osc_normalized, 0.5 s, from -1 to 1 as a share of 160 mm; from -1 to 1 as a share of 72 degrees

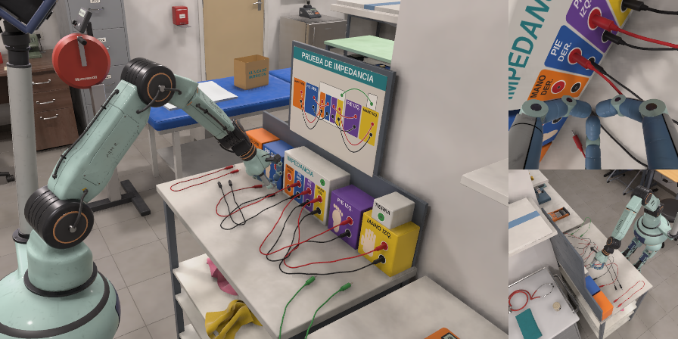R 638 122 951, 60 -9 -79, -80 -5 -60, 9, tips 0 -12 133, 11 6 133, -11 6 133. Camera -59 -963 1677, 44 77 -47, 87 -49 1

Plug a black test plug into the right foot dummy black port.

[-0.076, 0.338, -0.308, 0.077, 0.067, -0.063, 0.91, 0.000, 0.001, -0.006, -0.002, 0.003, 0.001, 0.002, 0.003, 0.001]
